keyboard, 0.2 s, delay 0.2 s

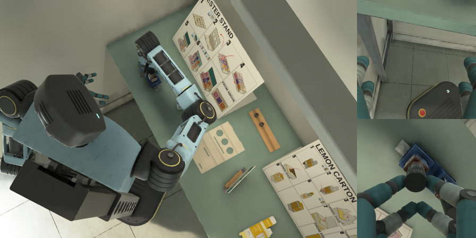R -97 1274 536, 2 100 3, -95 1 32, 18, tips 19 -18 131, 19 16 130, -19 6 127, -19 -5 127. L -341 1376 479, 72 64 26, 49 -21 -85, 112, tips 19 66 131, 19 -66 131, -19 -66 131, -19 66 131. Base. Camera 2177, 0 97 24, 100 0 0

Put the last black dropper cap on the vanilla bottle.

R> s1 x15 thumb 0 -1 0 index 0 2 1 middle 0 2 1 ring 0 -1 0
